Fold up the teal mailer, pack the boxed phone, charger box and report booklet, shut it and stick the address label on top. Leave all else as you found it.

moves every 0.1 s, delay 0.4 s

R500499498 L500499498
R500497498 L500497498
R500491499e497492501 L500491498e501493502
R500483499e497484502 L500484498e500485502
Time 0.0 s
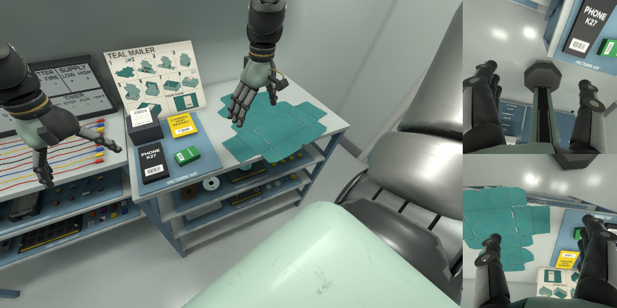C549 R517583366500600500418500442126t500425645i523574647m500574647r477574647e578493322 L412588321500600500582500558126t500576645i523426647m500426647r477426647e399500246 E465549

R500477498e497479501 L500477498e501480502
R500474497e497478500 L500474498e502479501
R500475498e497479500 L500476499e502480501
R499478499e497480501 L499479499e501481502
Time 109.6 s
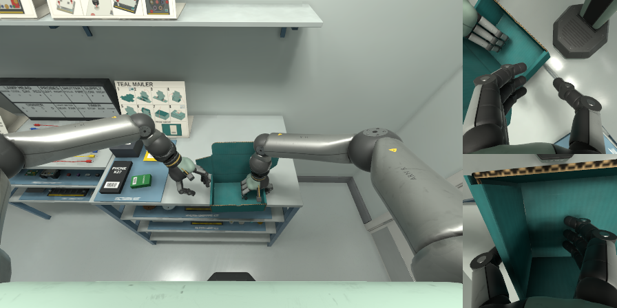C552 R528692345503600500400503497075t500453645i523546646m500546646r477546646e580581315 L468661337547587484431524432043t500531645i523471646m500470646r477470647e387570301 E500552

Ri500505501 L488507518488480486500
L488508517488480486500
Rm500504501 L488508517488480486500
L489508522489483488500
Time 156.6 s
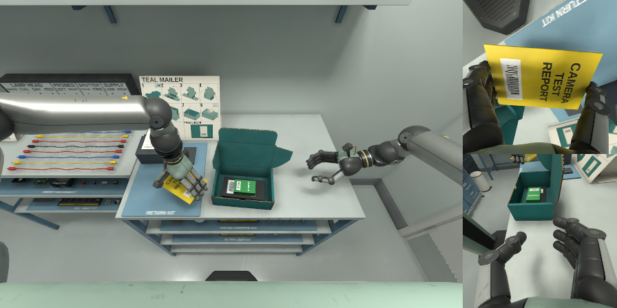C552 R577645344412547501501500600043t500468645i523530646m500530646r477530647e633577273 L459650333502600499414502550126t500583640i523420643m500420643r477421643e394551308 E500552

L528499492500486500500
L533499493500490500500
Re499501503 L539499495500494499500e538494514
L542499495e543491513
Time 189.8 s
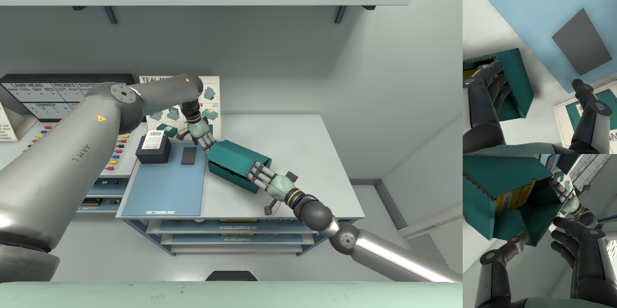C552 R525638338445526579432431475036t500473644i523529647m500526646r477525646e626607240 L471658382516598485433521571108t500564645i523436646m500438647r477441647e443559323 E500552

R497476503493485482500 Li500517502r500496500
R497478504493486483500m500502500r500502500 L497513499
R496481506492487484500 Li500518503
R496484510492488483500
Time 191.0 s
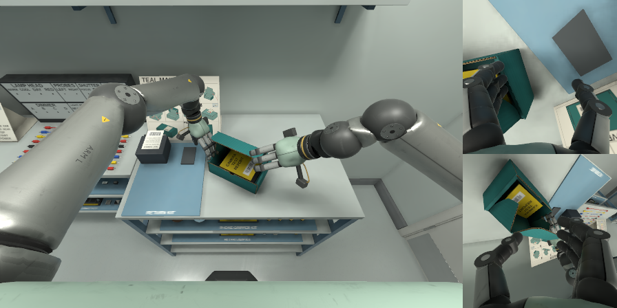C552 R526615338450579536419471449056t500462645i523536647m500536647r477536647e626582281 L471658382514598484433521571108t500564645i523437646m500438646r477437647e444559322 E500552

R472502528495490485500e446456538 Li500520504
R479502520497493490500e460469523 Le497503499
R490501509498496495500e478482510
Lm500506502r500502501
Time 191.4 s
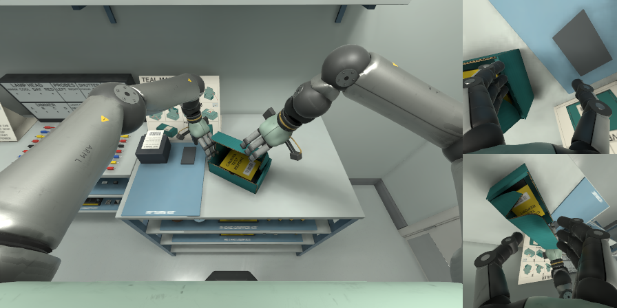C552 R519613346465592518424483437056t500462645i523536647m500536647r477536647e611563304 L471658382514598484433521571107t500564645i523437646m500439647r477438646e444559322 E500552

R500499500 Li500522504
Li500522503
Lm500506501r500501501
Lm500505501
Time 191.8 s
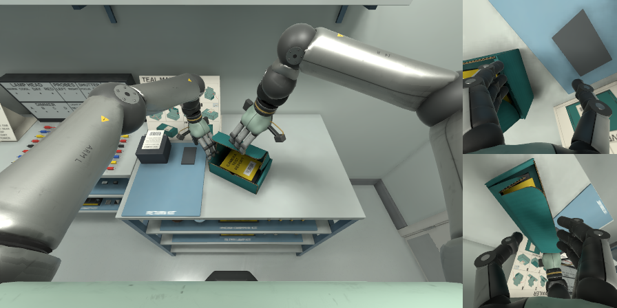C552 R513614353476597510429490430056t500462645i523536647m500536647r477536647e595548315 L471658382515598484433522571108t500564645i523436646m500438647r477438646e445558322 E500552

hold
R499501501
hold
Lm500504500
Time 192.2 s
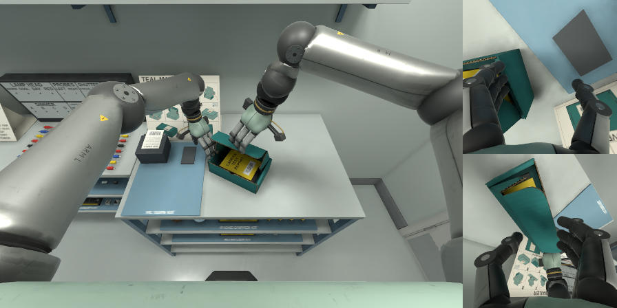C552 R513613353476596510429490430056t500462645i523536647m500536647r477536647e594548315 L471657382515598484433521571107t500564645i523437647m500439647r477439647e445559322 E500552

R498500500
hold
R496500502500498499500 L496513498505500504500i500522502r500500501
R489500509499493498500e481490507 L495513497505496504500r500500501
R482500517497488497500e470479510 L494513495504492504500m500503501r500500501
R479500520497486496500e460476511 L493514495504491504500r500501500
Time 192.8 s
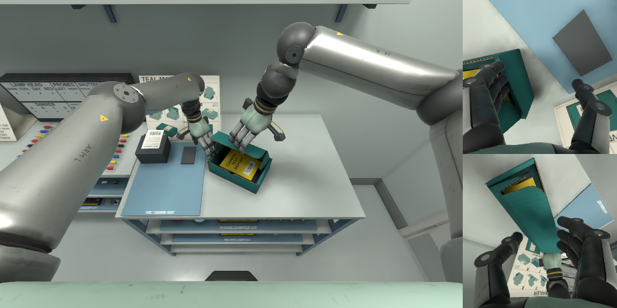C552 R513614354476596510429490430056t500462645i523536647m500536647r477536647e594548315 L471657382515598484433522571107t500564645i523437647m500439647r477439647e445559322 E500552

R480501520497487496500e459480509 L493514495504491504500i500520503m500502501
R484503518498489497500e463481506 L494513494505491504500r500502499
R488506513499491497500e468488504 L494513493505490504500i500519503r500503500
R492506508500494498500e478492502 L494513493504490505500m500503501r500504500
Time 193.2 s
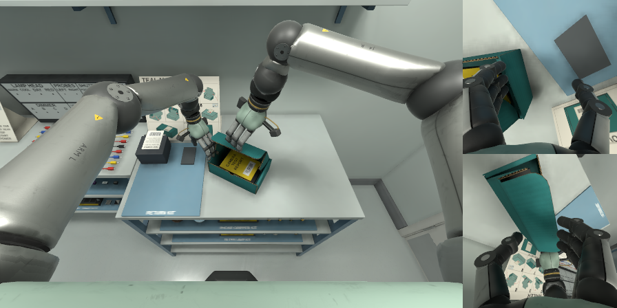C552 R508615357477597506436489424056t500462645i523536647m500536647r477536647e587544318 L470658381515598485428521566106t500564645i523439646m500440646r477437647e441558322 E500552

R496505504500497499500e486496501 L495513494504491505500
R499502502 Li500518504
Lr500504501
hold
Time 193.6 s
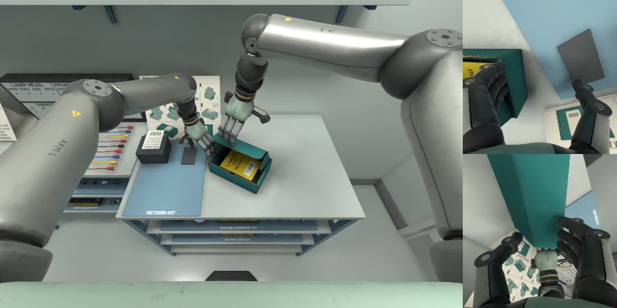C552 R502616365482598499450489414056t500462645i523536647m500536647r477536647e572537320 L469658379518598487419522555108t500564645i523439646m500438646r477436646e433557322 E500552

Li500518504
Li500518504
hold
R502500500 Li500517504
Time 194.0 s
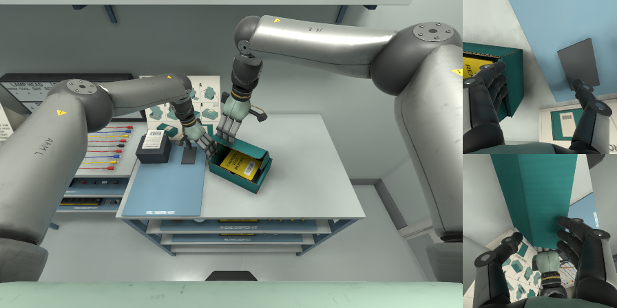C552 R501617366483598498452490413056t500462645i523536647m500536647r477536647e569535320 L468658378519598489415522548108t500563645i523439646m500438647r477437646e429557321 E500552

R503500499 Li500517503r500503501
hold
R501500500
hold
Lr500503501
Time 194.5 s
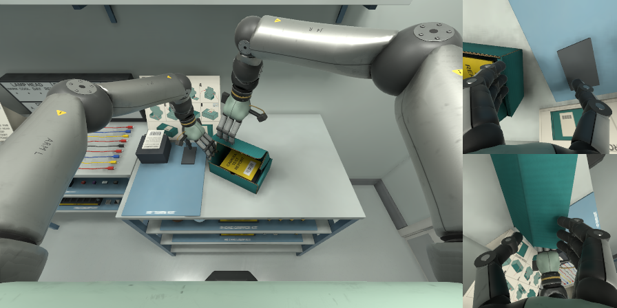C552 R501617366483598498452490413056t500462645i523536647m500536647r477536647e569535320 L468658378519597489415522548108t500564645i523438647m500438647r477438646e429557321 E500552

R499505498499499501500
R498513496497499502500e496501501
R497517494e496502501
R495517491e499506501 Li500516503
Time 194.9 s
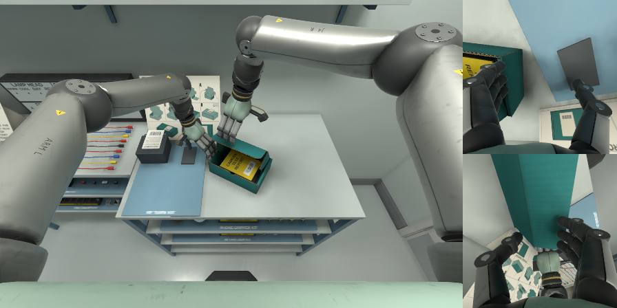C552 R501617366483598498452490413056t500462645i523536647m500536647r477536647e570535320 L468658378519597489415522548108t500564645i523439647m500438647r477438646e429557321 E500552

R494518488502500499500
R494519489507501496500
R494520490513502492500 Li500516502
R495521492519503489500
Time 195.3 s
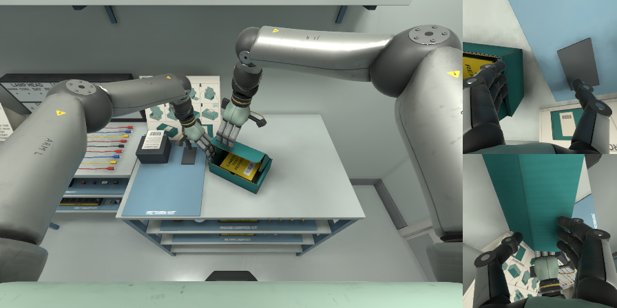C552 R500623364481598495453487413056t500462645i523536647m500536647r477536647e569536321 L468658378519597489415522548108t500564645i523439647m500438647r477438647e429557321 E500552

R497521497520503490500
R500521503516502492500 Li500515502
R504521507509501495500i500498500
R507519510
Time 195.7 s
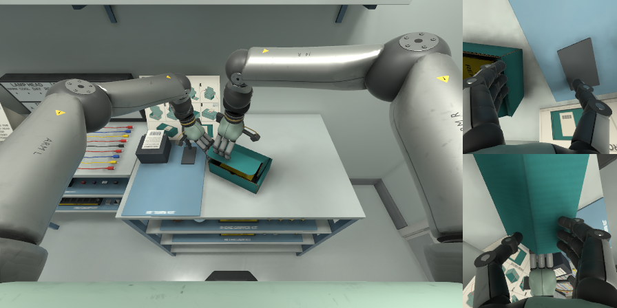C552 R497631360490599510450503413056t500462645i523537647m500536647r477536647e568538321 L468658378519597489415522548108t500564645i523439647m500438647r477438647e429557321 E500552

R506518509i500494500
R505519506i500492499e502516501
R502518501501500500500i500491499
R500515498502500499500i500490499 L500513497i500515503
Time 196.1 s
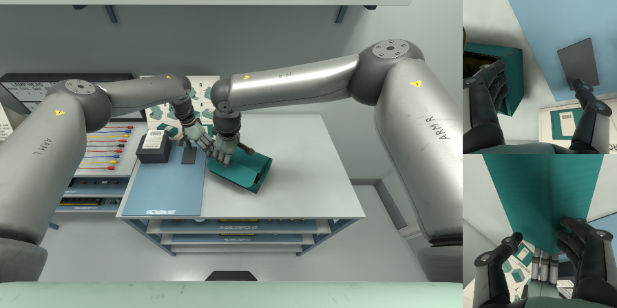C552 R498640361501596528449525417056t500462645i523541647m500536647r477536647e562541322 L468658379520597489415522548108t500564645i523439647m500438647r477438647e429557322 E500552

R499509498503500499500i500490499
R500504499 Li500514503
Ri500491499
hold
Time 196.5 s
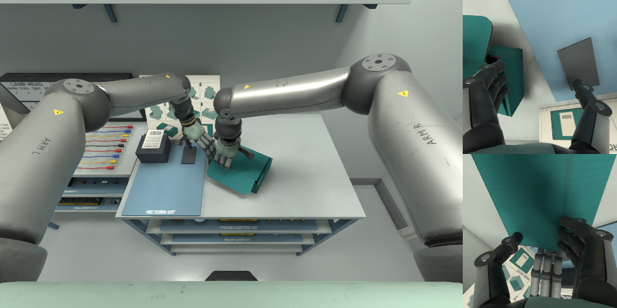C552 R499647362501596529449525418056t500462645i523540646m500536647r477536647e562546323 L468657379520597489415522548108t500564645i523439646m500438647r477438647e428557321 E500552

Rt500499500i500492500m500501500r500501500
R502498500496500500500t500497500i500494500m500503500r500503500
R504496499489499501500t500499500i500492500m500501500r500501500
R505494497486499501500t500496500i500497500m500503500r500504500
R505493496485499502500t500500501i500497500m500499500r500499500 Li500514503
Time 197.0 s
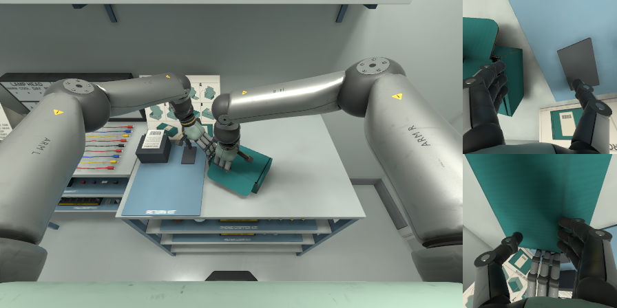C552 R498648362502595530449527418056t500462645i523537646m500536647r477536647e561548323 L468657379520597489415522548108t500564645i523439647m500438647r477438647e428557322 E500552

R502493497487499503500t500497500i500504500m500503500r500503500
R500494497490499504500t500499500m500501500r500501500
R500495497491499505500t500497500i500508500m500503500r500503500
R500495498491499505500t500499500m500500499r500499500
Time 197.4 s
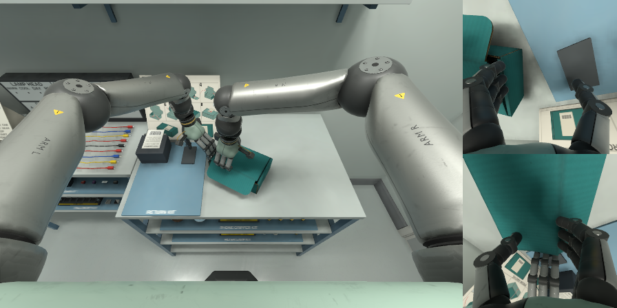C552 R499647360501598518450516415059t500461645i523533646m500538647r477538647e561547322 L468657378520597489415522548108t500564645i523438647m500438647r477438646e428557321 E500552

R500496499493499504500t500497500i500508500m500503500r500503500
R499497498495500503500t500500499m500501500r500501500
R499498497497500502500t500497500i500508500m500504500r500504500 Li500513503
R499499497t500499500i500504500m500501500r500501500
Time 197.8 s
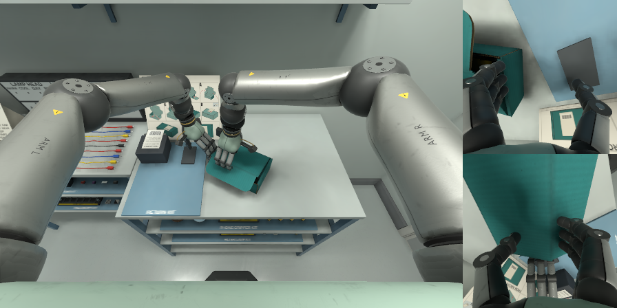C552 R499644359495600501451499413063t500459645i523536646m500539647r477540647e562548322 L468657378520597489415522548108t500564645i523438647m500438647r477438646e428557321 E500552

R499499497t500496500i500504500m500504500r500504500
R499499497t500498500i500498500m500502500r500501500
R499499497499500500500t500496500i500501500m500506500r500504500
R499499497i500498500m500503500r500501500
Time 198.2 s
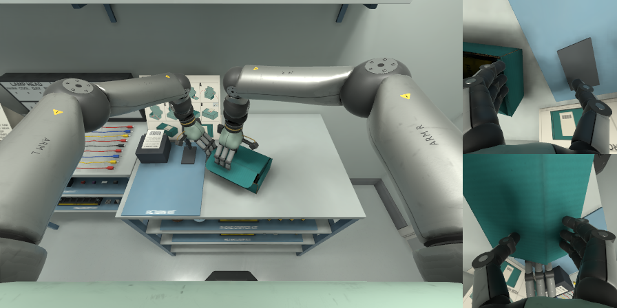C552 R499643358490599493451489413066t500457645i523544646m500541647r477541647e563548322 L468657378520597489415522548108t500564645i523438647m500438647r477438646e428557321 E500552

R499500497t500496500i500502500m500504500r500504500
R499500496501500500500t500496500i500499500m500499500r500501500
R499500496t500496500i500503500m500502500r500504500
R499501497502500499500t500496500i500501500m500499500r500501500
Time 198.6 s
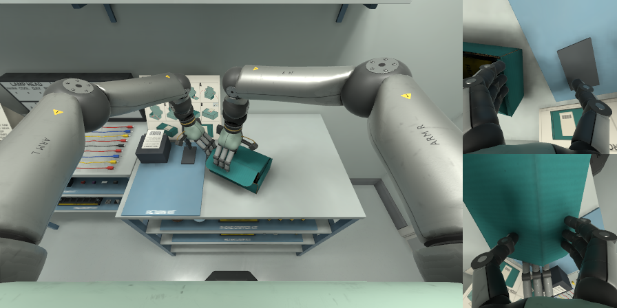C552 R498642356490599493452489413072t500455645i523546646m500544646r477544647e563548322 L468657378520597489415522548108t500564645i523438647m500438647r477438646e428557321 E500552

R499502497503500498500t500496500i500504500m500503500r500504500
R498502496504500498500t500496500i500501500m500501500r500501500
R499502497504501498500i500504500m500504500r500504500 Lr500504502
R499503498504501498500t500494499i500506500m500506500r500506500 Li500512503
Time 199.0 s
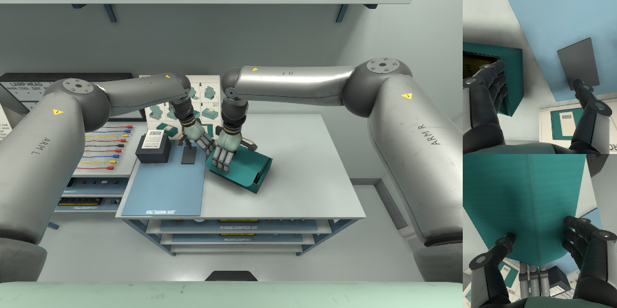C552 R497642355490599493452489413079t500450645i523546646m500547646r477546647e563548322 L468657378520597489415522548108t500564645i523438647m500438647r477438646e428557321 E500552

R500503499504500498500t500493500i500510500m500509500r500509500
R500503499504500498500t500491500i500514500m500511500r500511500 Lr500504501
R501502500503500498500t500490500i500517499m500512500r500512500 Lr500505501
R501501500t500490500i500517499m500511500r500511500
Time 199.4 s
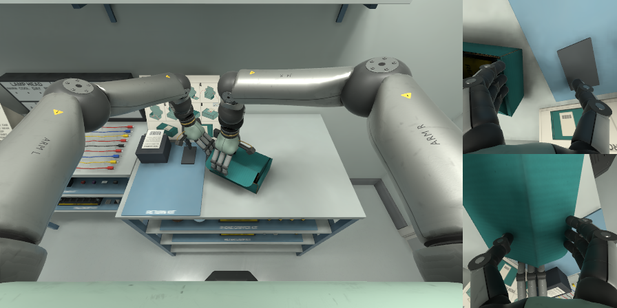C552 R496643354493600499451496413085t500446645i523549646m500548647r477549647e563548322 L468657378520597489415522548108t500564645i523438647m500438647r477438647e428557321 E500552

Rt500493500i500509499 Li500513502
Ri500501500
Rt500497500i500496501 Lr500505501
Rt500499500i500496501 Li500512502
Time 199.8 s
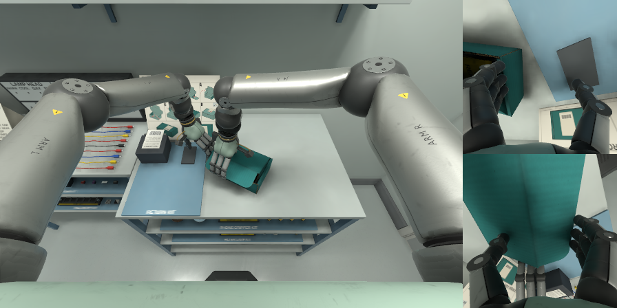C552 R496644354496600504451502413105t500438645i523563647m500560647r477560647e562548322 L468657379520597489415522548108t500564645i523438647m500438647r477437647e428557321 E500552

Rt500502500m500498500r500498500
R501502500502500500500i500499500m500499500r500501500
R502504501503500498500t500508502i500497501m500497501r500497501
R502503501505500497500
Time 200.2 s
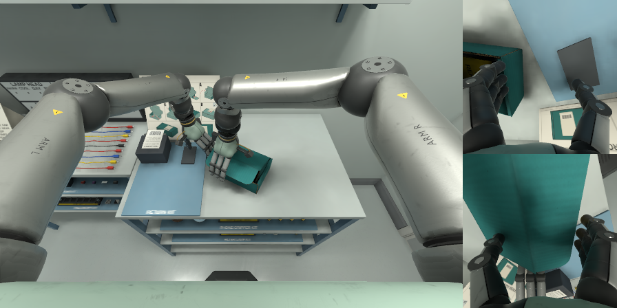C552 R496644354497600504451502413119t500431645i523570646m500567647r477568647e561548322 L468657378520597489415522548108t500563645i523438647m500438647r477438647e428557321 E500552

R502502503506500497500
R502501504507500496500
R503500504507501496500i500499500 Lr500505501
R504499505507501496500t500502500m500499500
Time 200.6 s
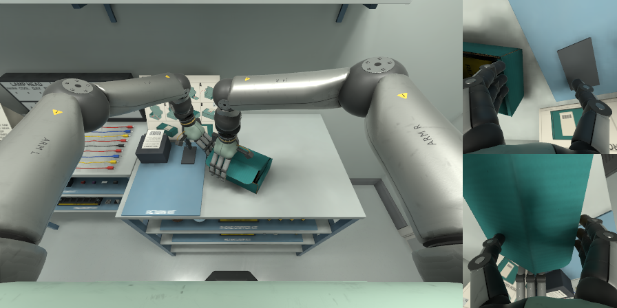C552 R496645354498600507451505413116t500432645i523568647m500566647r477567647e561548322 L468657378520597489415522548108t500564645i523438647m500438647r477438647e428557321 E500552

R504499506506500497500t500503500i500498500m500498500r500498500 Li500511503
R503500506506500497500t500504500i500497500m500497500r500497500
R503501505506500497500t500505501i500497501m500496501r500496501
R503500505506501497500t500505501i500496501m500496501r500496501
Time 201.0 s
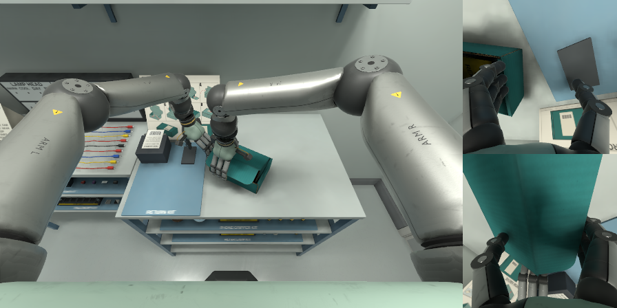C552 R497646356504598517451517414109t500438646i523566647m500565647r477565648e559547322 L468657379520597490415522548108t500564645i523438646m500438647r477438647e428557321 E500552

R504500505505501497500t500506501i500496501m500495501r500496501
R504500504505500497500t500506500i500496500r500495500
R503500504505500497500t500506500i500496500m500495500 Li500511502
R503500504504501498500t500506499i500495500m500495500r500495500
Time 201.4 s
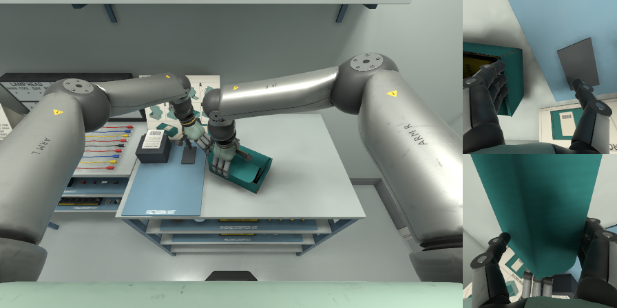C552 R498645358508596526452527416104t500441647i523564647m500563647r477564647e556546322 L468657379520597489415522548108t500564645i523438647m500438647r477438647e428557321 E500552

R503500505504501498500t500506499i500495500m500494500r500495500
R503500505504500498500t500507499i500494500m500494500r500494500
R503500504t500507499i500494500m500493500r500493500
R503500503500500500500t500509499i500493500m500492500r500492500
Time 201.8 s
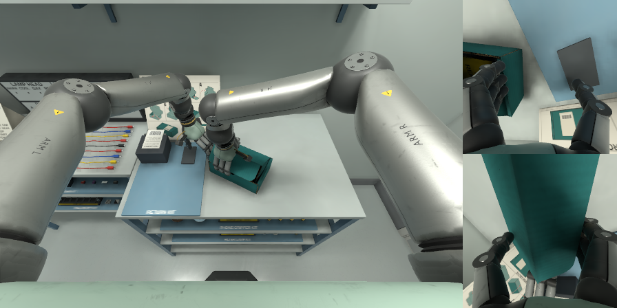C552 R500645360513594533453535419095t500447647i523560648m500560648r477560648e554546322 L468657379520597489415522548108t500564645i523438647m500438647r477438646e429557321 E500552

R503500504498500501500t500511499i500493500m500492500r500492500
R503500504497500502500t500512498i500492500m500492500r500491500
R503500503496500502500t500514498i500492500m500491500r500491500e506497500
R503501502494500503500t500517498i500492500m500491500r500491500 Li500510503
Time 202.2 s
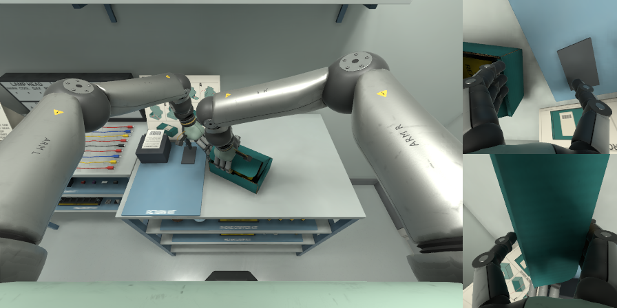C552 R501645362515592537453540421084t500453646i523555648m500555647r477555647e553545322 L468657379520597489415522548108t500564645i523438647m500438646r477438646e428557321 E500552

R502503500494500503500t500519497i500492500m500491500r500491500
R500507497495500503500t500521497i500492500m500491500r500491500 Lr500506501
R498512494t500523497
R497516492498500501500t500524497r500492500
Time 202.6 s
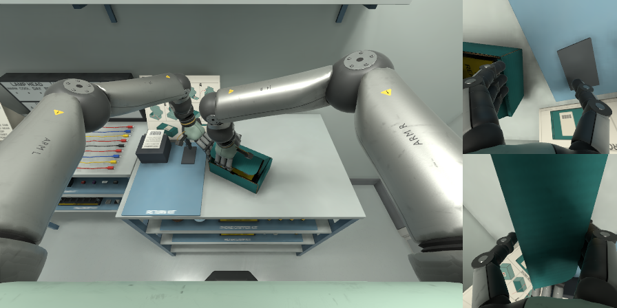C552 R501644363514593535453537420076t500455645i523549647m500549647r477549647e554545322 L468658379519598490415522548108t500564645i523438646m500438646r477438646e428557322 E500552

R497518492499500500500t500526496m500492500
Ri500491500m500489500r500489500 Li500510502
hold
Rt500530497i500490500r500489500
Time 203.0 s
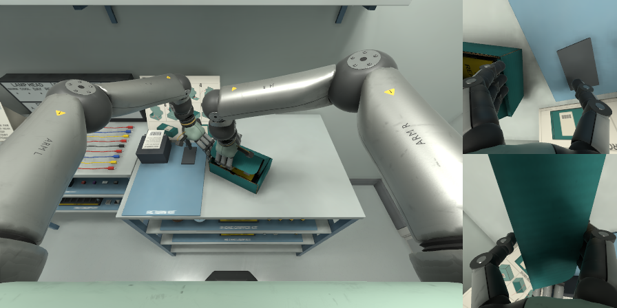C552 R501645363512594533452534419074t500453645i523545647m500545646r477546646e555545323 L468658379519598489415522548108t500564645i523438647m500438647r477438646e429557322 E500552

R501509498t500531496i500492500
Rt500532496m500491500
Rt500523498i500495500m500494500r500494500
R500507496495500502500t500507500i500499500m500498500r500498500 Li500509503
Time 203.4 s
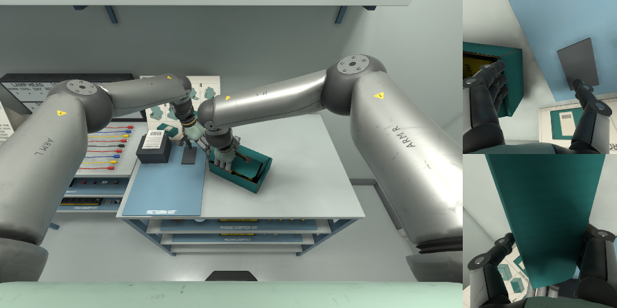C552 R500647362514592537453539421075t500450644i523543647m500543646r477544646e552547323 L468658379519598490415522548108t500564645i523438647m500438647r477438646e429557322 E500552

R499504495t500499500i500501500m500501500r500501500 Lr500505502
R499501495496500502500 Li500509502
R499497495t500502500
R497493493494500503500
R496490490490500505500t500501500i500502500m500502500r500502500
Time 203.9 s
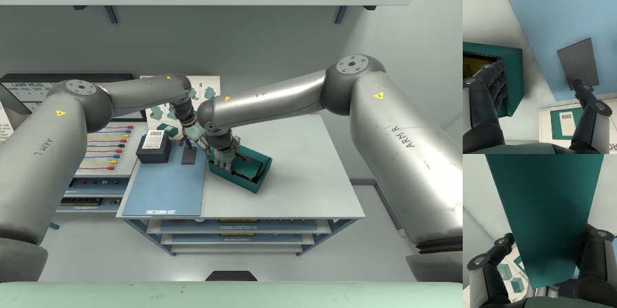C552 R500647361515592537453540421074t500449644i523541646m500542646r477542646e552547323 L468658379519598490415522548108t500564645i523438647m500438647r477438646e429557322 E500552

R496488490485499508500t500498500i500507500m500507500r500507500
R497486490481499511500t500502501i500505500m500505500r500504500e521493500 Lr500507502
R498485493478499513500t500498501i500506500m500506500r500505500e521495500
R500486497477498513500t500501501i500502500m500501500r500501500e517501500 Lm500505501
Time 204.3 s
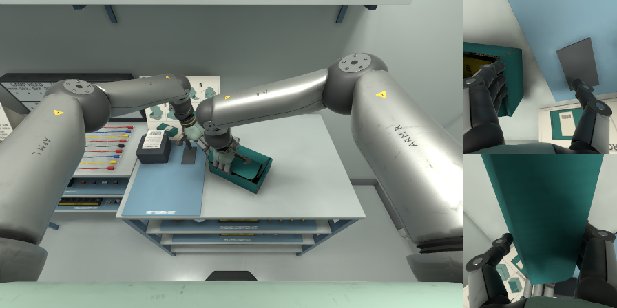C552 R499646358513593533453535419079t500446644i523543646m500543646r477544646e553546322 L468658379520597490415522548109t500564645i523437647m500437647r477437647e428557321 E500552

R502489501478498512500t500498501i500504500m500504500r500504500 Li500510502
R503491504482499510500t500501501i500501500m500501500r500501500 Lr500507501
R503495504489500506500t500499501i500503500m500504500r500504500 Li500510502
R502500502t500503501i500499500m500500501r500500501
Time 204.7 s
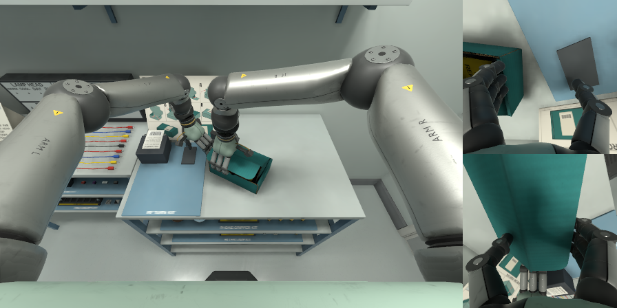C552 R497640354498600508451506413085t500446644i523548646m500548646r477549646e561544322 L468658379520598490415522548108t500564645i523438647m500437647r477437647e428557321 E500552

R502502502i500499500r500499501
R502503502t500506500i500499500m500497500r500496500
R503503503501500500500t500503500m500499500r500499500
R503503503t500518499i500491500m500491500r500491500
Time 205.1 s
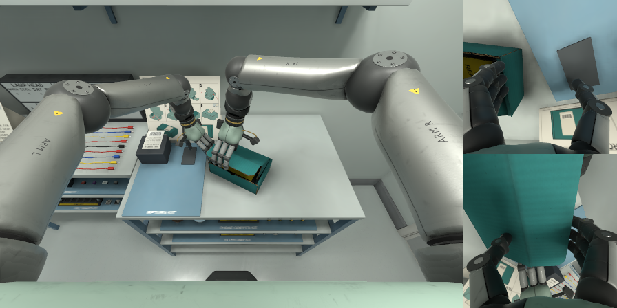C552 R497636354484597483453477415090t500444645i523551647m500552646r477552646e564545322 L468658378520597490416522549108t500564645i523438646m500438647r477438646e428557321 E500552

Rt500532497i500482500m500483500r500483500
Rt500541493i500477500m500477500r500477500 Lr500506502
hold
Ri500480499m500480499r500480499
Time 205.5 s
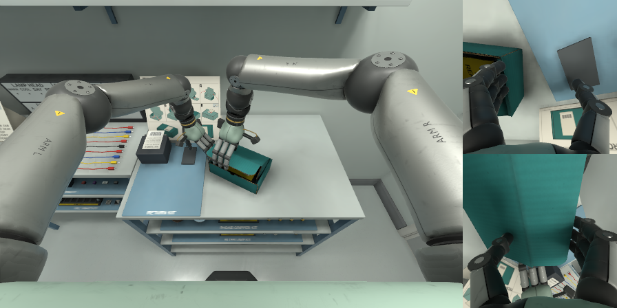C552 R497636355484597483454477414089t500446645i523553646m500553646r477553646e564545322 L468658379520598490415522549108t500564645i523438646m500438647r477438646e429558322 E500552

Rt500520494i500478497m500479497r500479497
Rt500509498i500482497m500483497 Li500509503
R503504503500501499500t500500502i500487499m500488499r500488499
Rt500495503 Lm500504501
